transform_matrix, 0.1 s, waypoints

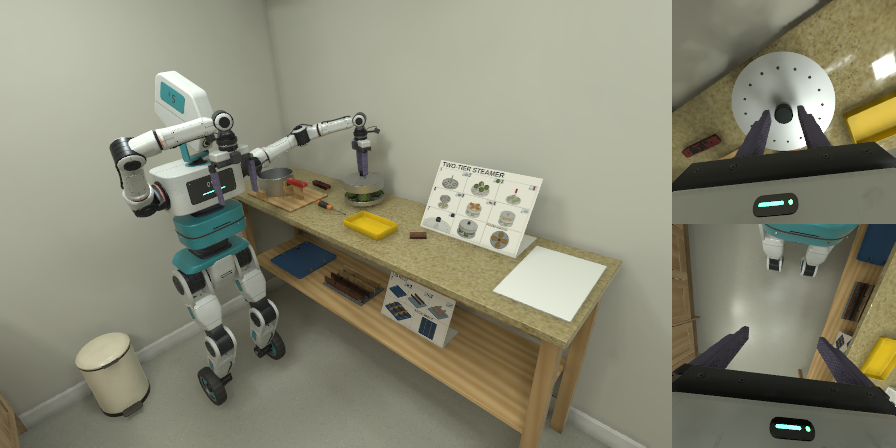R 371 -20 319, 0 0 -100, 0 100 0, 128. L 303 729 160, 0 0 -100, 90 -43 0, 50. Base. Camera 1507 -648 800, -64 62 -45, 72 69 -9
right matrix: -1.000 0.000 0.000 0.371 0.000 1.000 0.000 -0.020 0.000 0.000 -1.000 0.319; gripper: 0.128
left matrix: 0.431 0.902 0.000 0.303 0.902 -0.431 0.001 0.729 0.000 -0.001 -1.000 0.160; gripper: 0.050
base: 0.000 0.000 0.000

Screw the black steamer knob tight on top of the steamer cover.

right matrix: -1.000 0.000 0.000 0.372 0.000 1.000 0.000 -0.021 0.000 0.000 -1.000 0.319
left matrix: 0.422 0.907 0.002 0.305 0.907 -0.422 0.002 0.724 0.003 0.001 -1.000 0.178
